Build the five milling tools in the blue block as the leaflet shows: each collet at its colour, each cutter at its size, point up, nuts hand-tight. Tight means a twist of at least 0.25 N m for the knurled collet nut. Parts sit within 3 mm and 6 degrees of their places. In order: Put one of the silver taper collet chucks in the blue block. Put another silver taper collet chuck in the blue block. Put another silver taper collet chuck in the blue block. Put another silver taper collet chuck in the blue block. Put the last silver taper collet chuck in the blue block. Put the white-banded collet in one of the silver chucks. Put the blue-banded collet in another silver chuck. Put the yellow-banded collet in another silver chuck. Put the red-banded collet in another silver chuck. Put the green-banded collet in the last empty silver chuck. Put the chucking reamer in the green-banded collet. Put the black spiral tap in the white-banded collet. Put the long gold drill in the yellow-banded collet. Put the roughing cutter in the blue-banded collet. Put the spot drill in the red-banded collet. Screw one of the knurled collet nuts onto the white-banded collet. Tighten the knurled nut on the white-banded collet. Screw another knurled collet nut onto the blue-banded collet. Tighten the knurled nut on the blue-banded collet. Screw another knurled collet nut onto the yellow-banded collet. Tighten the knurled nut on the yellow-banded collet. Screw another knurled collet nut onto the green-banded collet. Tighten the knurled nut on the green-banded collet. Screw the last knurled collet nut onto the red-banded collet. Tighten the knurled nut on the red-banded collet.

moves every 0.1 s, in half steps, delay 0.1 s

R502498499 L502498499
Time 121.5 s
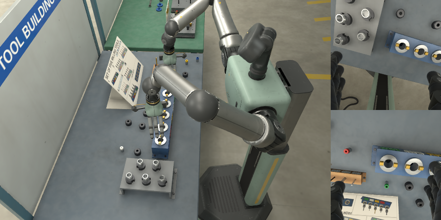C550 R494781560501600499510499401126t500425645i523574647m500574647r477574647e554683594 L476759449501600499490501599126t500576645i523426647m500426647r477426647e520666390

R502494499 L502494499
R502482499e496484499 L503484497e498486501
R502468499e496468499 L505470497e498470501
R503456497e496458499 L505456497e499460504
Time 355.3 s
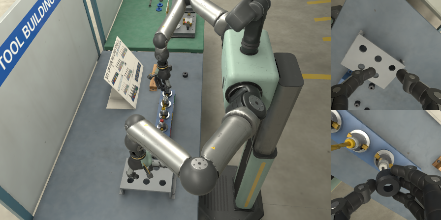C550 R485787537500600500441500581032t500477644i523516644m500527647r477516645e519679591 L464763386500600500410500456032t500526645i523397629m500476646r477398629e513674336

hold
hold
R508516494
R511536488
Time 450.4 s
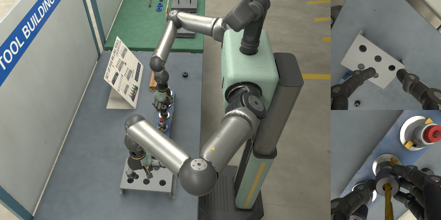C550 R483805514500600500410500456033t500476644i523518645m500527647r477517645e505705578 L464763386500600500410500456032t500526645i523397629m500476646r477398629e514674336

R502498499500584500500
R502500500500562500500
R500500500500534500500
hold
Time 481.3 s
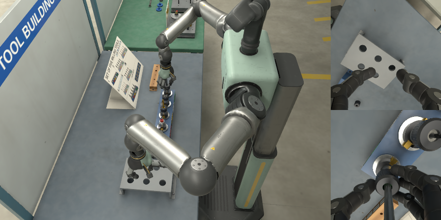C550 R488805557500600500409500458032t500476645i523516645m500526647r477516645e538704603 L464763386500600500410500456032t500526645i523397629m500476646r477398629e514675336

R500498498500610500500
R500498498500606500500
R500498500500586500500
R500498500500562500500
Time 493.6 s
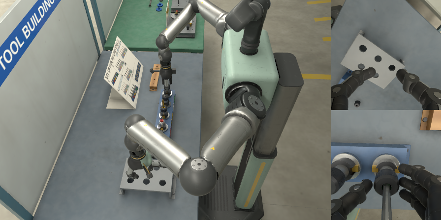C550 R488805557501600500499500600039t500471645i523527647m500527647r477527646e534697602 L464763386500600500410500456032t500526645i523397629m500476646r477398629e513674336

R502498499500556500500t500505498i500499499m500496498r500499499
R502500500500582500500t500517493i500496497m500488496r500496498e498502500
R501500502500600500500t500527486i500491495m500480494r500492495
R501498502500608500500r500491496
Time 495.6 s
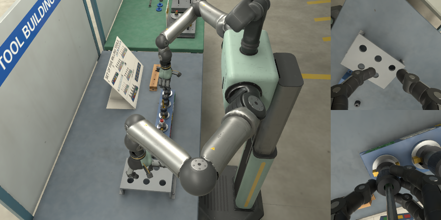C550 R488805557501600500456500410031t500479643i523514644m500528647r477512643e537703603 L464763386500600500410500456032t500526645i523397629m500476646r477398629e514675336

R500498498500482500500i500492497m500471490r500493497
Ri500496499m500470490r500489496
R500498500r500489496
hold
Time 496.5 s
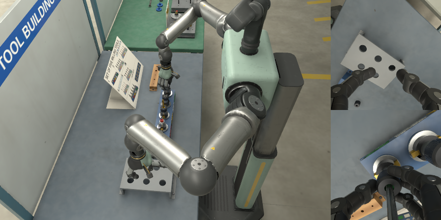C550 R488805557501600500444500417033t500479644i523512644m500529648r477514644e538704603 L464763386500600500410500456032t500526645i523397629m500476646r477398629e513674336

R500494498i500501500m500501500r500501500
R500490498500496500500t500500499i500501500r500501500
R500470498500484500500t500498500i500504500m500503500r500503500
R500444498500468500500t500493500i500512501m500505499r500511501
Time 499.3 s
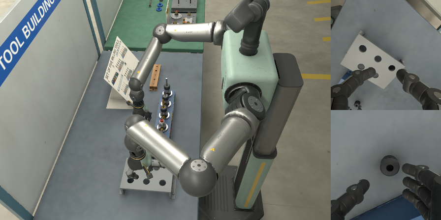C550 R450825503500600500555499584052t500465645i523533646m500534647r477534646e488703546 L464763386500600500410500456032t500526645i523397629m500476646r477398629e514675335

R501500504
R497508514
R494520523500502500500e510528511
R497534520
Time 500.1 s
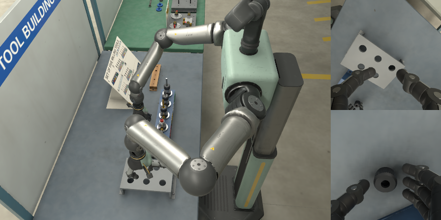C550 R449834507500600500555499583052t500465645i523533646m500534647r477534646e489711545 L464763386500600500410500456032t500526645i523397629m500476646r477398629e514674335

hold
R501498502
hold
Rt500502500i500499500m500498500r500499500
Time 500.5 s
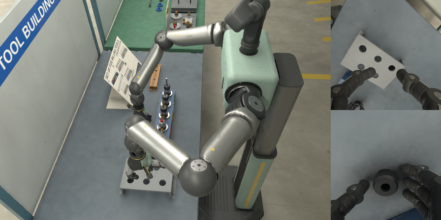C550 R449836507500600500555500583052t500465645i523533646m500534647r477534646e489712545 L464763386500600500410500456032t500526645i523397629m500476646r477398629e514674335

Rt500505500i500495500m500494500r500495500
Rt500508500i500492500m500491500r500492500
Rt500511500i500489500m500489500r500489500
Rt500501500i500499500m500499500r500499500
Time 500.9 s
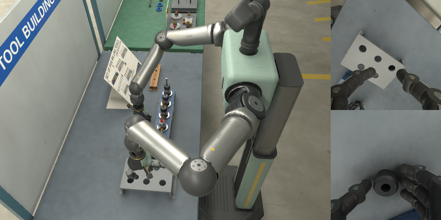C550 R449836507500600500555500583038t500471645i523527646m500527647r477527646e489712545 L464763386500600500410500456032t500526645i523397629m500476646r477398629e514674335

Rt500505499i500498500m500497499r500498500
Rt500509497i500497499m500495498r500497499
Rt500513496i500494498m500493498r500494498
R501494502m500493498
R502472500500492500500t500510497i500496499m500490498r500496499
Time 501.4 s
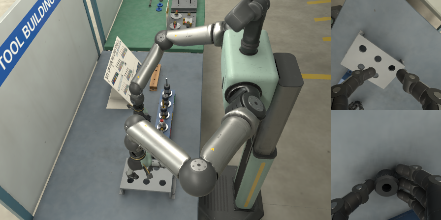C550 R449835507500600500555500583034t500476644i523522645m500527647r477522645e489712545 L464763386500600500410500456032t500526645i523397629m500476646r477398629e514674335

R502446500498482501500t500509498i500497500m500487497r500497500
R506420499498460501500
R511400498500436500500i500498500m500486497r500498500e495426519
R518394492500420500500m500485497e499424520
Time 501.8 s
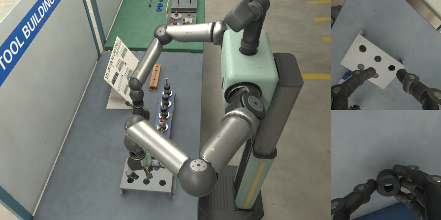C550 R449825506500600500541501591033t500477644i523519645m500528647r477519645e489704548 L464763386500600500410500456032t500526645i523397629m500476646r477398629e514674335

R530400487500410500500t500509498e504424515
R544408480500406500500e505420505
R558420473500406500500e507422498
R570428465500406502500t500510497i500498500m500485496r500498500
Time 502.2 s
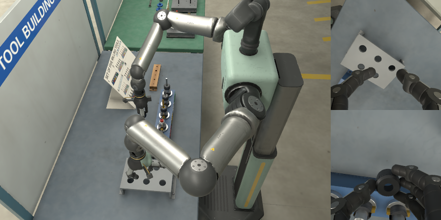C550 R455804504500600500479500598033t500477644i523518645m500528647r477518645e490686552 L464763386500600500410500456032t500526645i523397629m500476646r477398629e514674335

R579440462500410500500
R584448459500416500500
R581458462500430500500
R567476469500454500500m500484496
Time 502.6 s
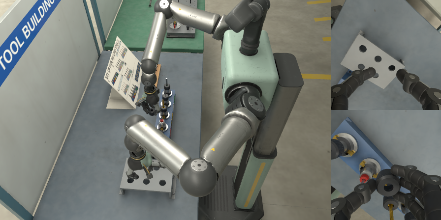C550 R471791496499600500422500563033t500477644i523516645m500528647r477517645e492672551 L464763386500600500410500456032t500526645i523397629m500476646r477398629e514675335

R546496478500478500500
R525504490
R509500498499500498500
R501498502
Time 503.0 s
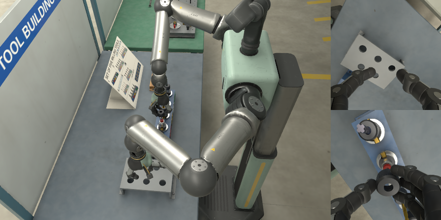C550 R481789491499600500410499544033t500477644i523516645m500528647r477517645e492669548 L464763386500600500410500456032t500526645i523397629m500476646r477398629e514674336

hold
hold
hold
R504498501
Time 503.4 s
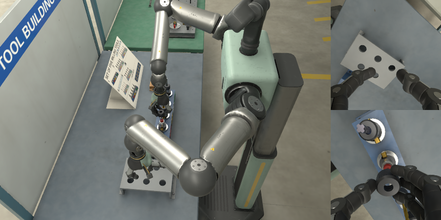C550 R481789491500600500411500545033t500477644i523516645m500528647r477517645e492669548 L464763386500600500410500456032t500526645i523397629m500476646r477398629e514674336

R503498503
hold
R503498503
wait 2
R503514503
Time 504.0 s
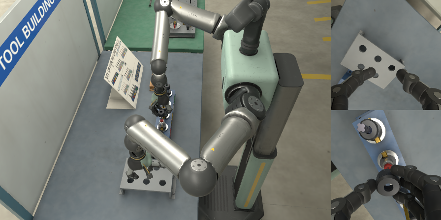C550 R481789491500600500411500545033t500477644i523516645m500528647r477517645e492669548 L464763386500600500410500456032t500526645i523397629m500476646r477398629e514674335

R503530503502500500500
R503536505
R501532502
R501518502
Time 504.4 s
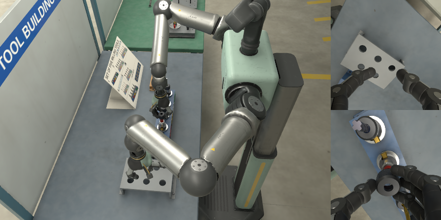C550 R482794491500600500411500545033t500477644i523516645m500528647r477517645e490673547 L464763386500600500410500456032t500526645i523397629m500476646r477398629e514674335

hold
R503498503500500502500
hold
hold
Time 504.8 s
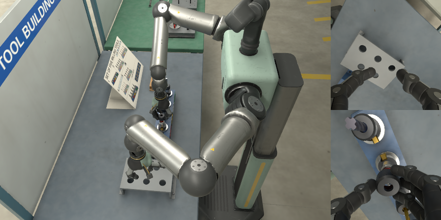C550 R481797491500600500411500545033t500477644i523516645m500528647r477517645e490675547 L464763386500600500410500456032t500526645i523397629m500476646r477398629e514674335

R501510502
R500522502
R500524502
R501522502
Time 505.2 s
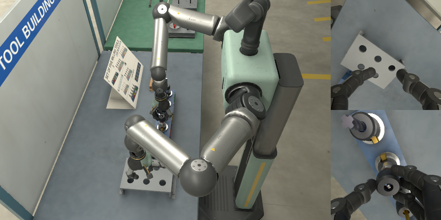C550 R481799491500600500410500545033t500477644i523516645m500528647r477517645e489677546 L464763386500600500410500456032t500526645i523397629m500476646r477398629e514675335

R504518501
R502514500498504500500
R501506502498522500500m500483495r500499500e499508498
R503500503500546500500
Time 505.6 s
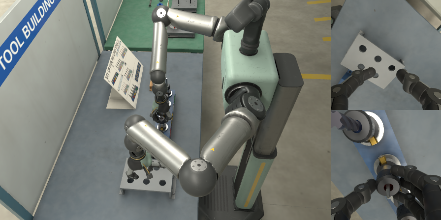C550 R481804491500600500412500547033t500477644i523516645m500528647r477517645e488680546 L464763386500600500410500456032t500526645i523397629m500476646r477398629e514674335

R503500503500574498500e502540525
R503500505500596498500
R502500507500604498500
R503500505500606498500
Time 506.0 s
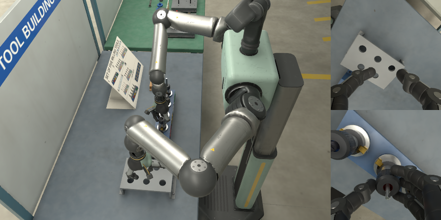C550 R481804491500600500453500588033t500477645i523516645m500527647r477516645e489687550 L464763386500600500410500456032t500526645i523397629m500476646r477398629e513674336

R505500503500606500500
R505500505500608500500
R505500505499606498500
R505502505499606498500
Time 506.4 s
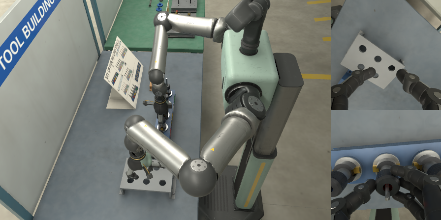C550 R481804491500600500520500598033t500477645i523516645m500527647r477516645e490692553 L464763386500600500410500456032t500526645i523397629m500476646r477398629e514674335

R505502503500608498500
R505502503500606498500e503524505
R505502503500606498500e500508500
R505500503500606498500
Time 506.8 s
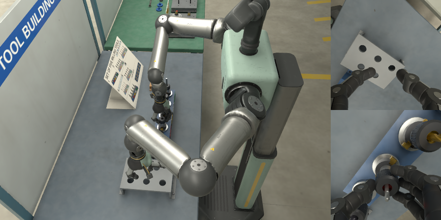C550 R481804491500600500585500553033t500476645i523516645m500526647r477516645e491698556 L464763386500600500410500456032t500526645i523397629m500476646r477398629e514674335

R508500502500604498500
R508502502500606498500
R506502501500606498500e503522503
R506500501499608498500t500512497m500486497
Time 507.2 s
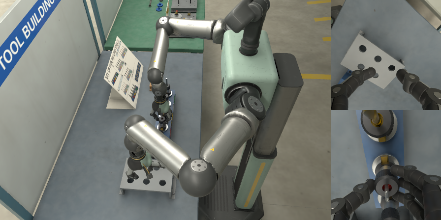C550 R481804491500600500598500478033t500476645i523516645m500526647r477516645e492701557 L464763386500600500410500456032t500526645i523397629m500476646r477398629e514675335

R506500501499606498500e502510500
R506502501500606498500e499500498
R506500499500606498500e496490493
R506500499500606500500
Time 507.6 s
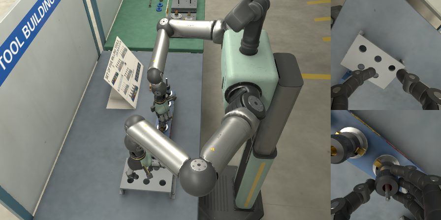C550 R481804492500600500552500414033t500476645i523516645m500526647r477516645e492703558 L464763386500600500410500456032t500526645i523397629m500476646r477398629e514674335

R506500501500606500500e500508498
R504500501499606498500e499494498
R504500499499606498500
R504500501500608500500e500504500
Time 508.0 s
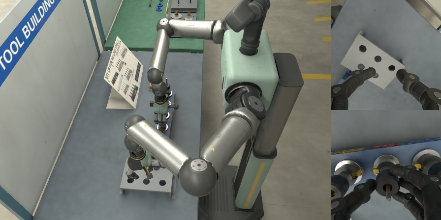C550 R481804492500600500476500403033t500476645i523516645m500527647r477516645e492703558 L464763386500600500410500456032t500526645i523397629m500476646r477398629e514674335

R504500501500606500500e497494495
R502500500500602500500
R502500500500584500500
R501500502498560500500e502508500
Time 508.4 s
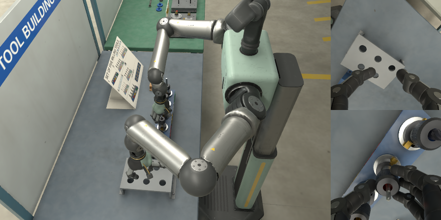C550 R481804491500600500414500449033t500477645i523516645m500527647r477516645e492703558 L464763386500600500410500456032t500526645i523397629m500476646r477398629e514674335

R501500502498534500500
hold
hold
R501502502t500508498m500488497
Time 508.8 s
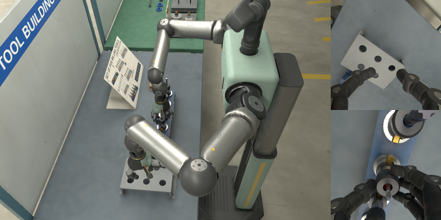C550 R481804491500600500403500476033t500477645i523516645m500527647r477516645e492704558 L464763386500600500410500456032t500526645i523397629m500476646r477398629e514674336

R501502502500494500500t500503499m500496499
R501500502500482500500t500499500m500501500
R501500502500464500500i500501500r500501500
R501500502500438500500t500499500i500502500r500502500
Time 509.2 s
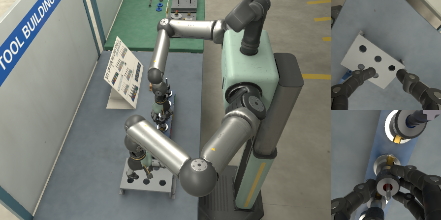C550 R481804491500600500405500470035t500476645i523516645m500528647r477516645e492704558 L464763386500600500410500456032t500526645i523397629m500476646r477398629e513674336

R501500502500416500500t500499500m500501500
R502500500500400502500t500497500i500504500m500503500r500504500e493476488
R502498500500394502500t500493500i500510501m500507500r500510501
R502496500500392502500t500491499i500511501m500506499r500512501
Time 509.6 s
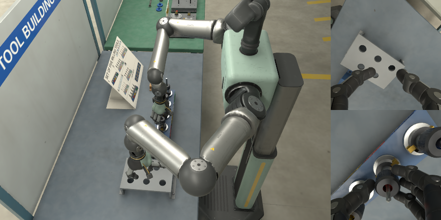C550 R481805491500600500437500423038t500474645i523518645m500530647r477518645e491701557 L464763386500600500410500456032t500526645i523397629m500476646r477398629e514674336

R504498501500390502500t500494500i500510501m500502499r500510501
R504500501500388502500t500498500i500506501m500498499r500506501e493476486
R502498500500390502500m500497500
R502498500500390502500
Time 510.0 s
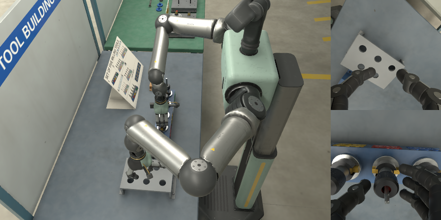C550 R481804491500600500514500401049t500467645i523529646m500534647r477529646e490696555 L464763386500600500410500456032t500526645i523397629m500476646r477398629e514675335

R502498500500390502500e495474486
R501498502500390502500i500501500m500499500
R502498500500392502500
R504500501500390502500e495474478
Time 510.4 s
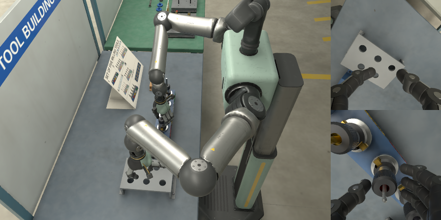C550 R481804491500600500582500443046t500468645i523530646m500532647r477530647e489690552 L464763386500600500410500456032t500526645i523397629m500476646r477398629e514674335

R504500501501390502500
R501498502500390502500e498490491
R501498502500390502500
R501498502500392502500e500502500
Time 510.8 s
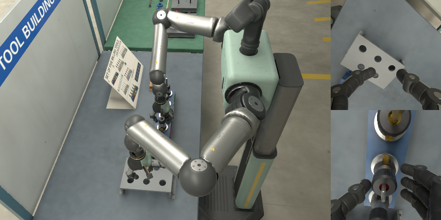C550 R481804491500600500595500531046t500468645i523531646m500531647r477530647e489685549 L464763386500600500410500456032t500526645i523397629m500476646r477398629e513674336

R504498501500388502500e500506500
R504500501500390502500
R501498502500390502500e500502500
R502498500500390502500e500504500
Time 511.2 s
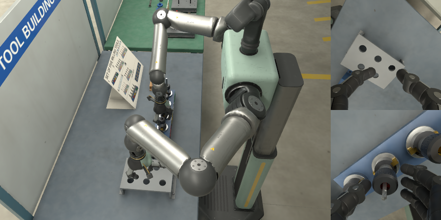C550 R481804491500600500551500586046t500468645i523531646m500531647r477530647e489685549 L464763386500600500410500456032t500526645i523397629m500476646r477398629e514674336

R503500503500390502500e501510504
R501498502500390502500
R503498503500390502500e500504500
R502498500500388502500
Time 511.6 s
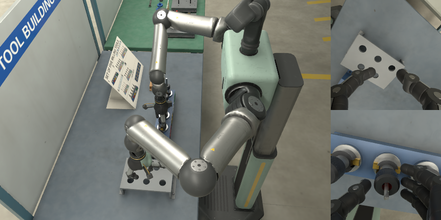C550 R481804491500600500472500596046t500468645i523531646m500531647r477530647e489685549 L464763386500600500410500456032t500526645i523397629m500476646r477398629e514675335

R504500501500396502500
R502498500500414502500
R503498503500438500500
R501498502500466500500
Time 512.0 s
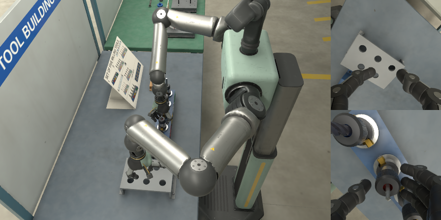C550 R481804491500600500411500546046t500468645i523531646m500531647r477530647e488682547 L464763386500600500410500456032t500526645i523397629m500476646r477398629e514674336

hold
hold
R501500502t500502500i500499500m500498500r500498500
R501500502500502502500t500505500i500495500m500495500r500495500
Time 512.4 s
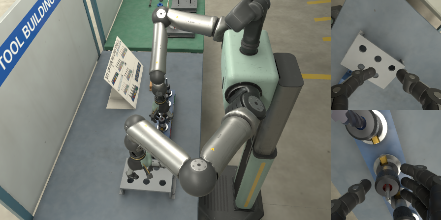C550 R481804491501600500407501537046t500468645i523531646m500531647r477530647e488682546 L464763386500600500410500456032t500526645i523397629m500476646r477398629e514674336

R501498502500506500500t500509500i500492500m500491500
R501498502500512500500t500505500i500495500m500495500r500495500
R501500502500532500500t500505500i500495500m500499500r500495500
R503500503500556500500t500500499i500496500m500501499r500495500
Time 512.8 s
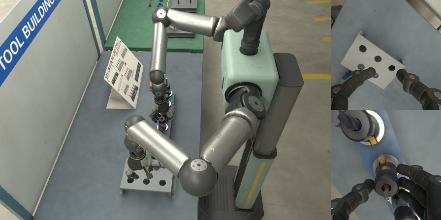C550 R481804492500600500410500544036t500473645i523525646m500527647r477525647e488682547 L464763386500600500410500456032t500526645i523397629m500476646r477398629e514674336

R503498503500582500500t500503499i500499500m500496499r500499500
R501498502500600500500t500508498i500498499m500493499r500499499
R501500502500608498500t500513496i500496498m500491498r500497498
R501500502500606498500t500513496
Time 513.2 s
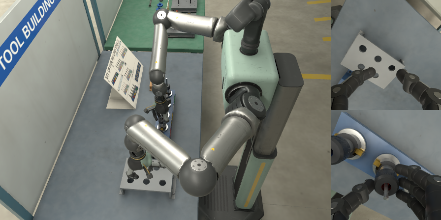C550 R481804491500600500463500593034t500475644i523521646m500526647r477521646e489688551 L464763386500600500410500456032t500526645i523397629m500476646r477398629e514674336

R501500504500608498500t500513496i500496499m500491498r500496499
R501500506500608500500m500490498
R502500507500606500500t500511497e503522511
R502500507500608498500
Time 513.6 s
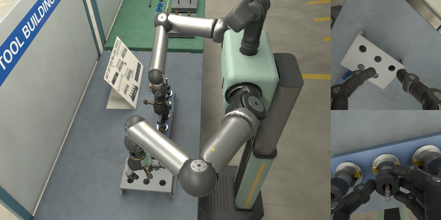C550 R481804491500600500533500595033t500476644i523518645m500527647r477518645e490693554 L464763386500600500410500456032t500526645i523397629m500476646r477398629e514674335

R503500505500608498500
R505500505500606498500
R505500505500608498500
R505500505500608498500e504520507
